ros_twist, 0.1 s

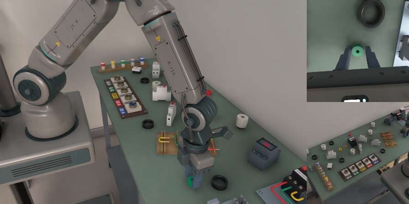R 414 -305 822, 1 0 -100, 0 -100 0, 33. Base. Camera 136 -729 1378, 30 80 -52, 94 -35 0

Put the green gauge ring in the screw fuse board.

twist: {linear: {x: 0.000, y: 0.000, z: 0.000}, angular: {x: 0.00, y: 0.00, z: 0.00}}
gripper: {position: 0.000}
cmd_vel: {linear: {x: 0.000, y: 0.000}, angular: {z: 0.00}}
